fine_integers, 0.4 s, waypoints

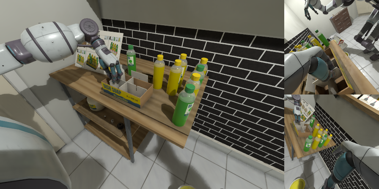R 576 -158 343, 0 0 -100, 77 64 0, 119, tips 21 -14 152, 30 130 154, 6 130 155. L 546 521 109, 2 -6 -100, -11 99 -6, 0, tips 22 -49 153, 30 -68 154, 6 -68 154. Base. Camera 243 55 452, 58 49 -65, 65 -76 0
57581,-15831,34306,-13281,-28466,14,11900,2130,-1360,15190,2992,12961,15359,577,13028,15451,54579,52117,10863,-1799,31201,-922,0,2167,-4894,15281,2994,-6809,15417,583,-6785,15416,0,0,0

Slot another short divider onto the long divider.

57621,-15833,34272,-13279,-28462,14,11900,2124,-1353,15192,2996,12954,15362,572,13023,15453,54597,52116,9030,-1801,31139,-874,0,2249,-5737,15039,2970,-6372,15311,601,-6538,15370,15,-3,-2
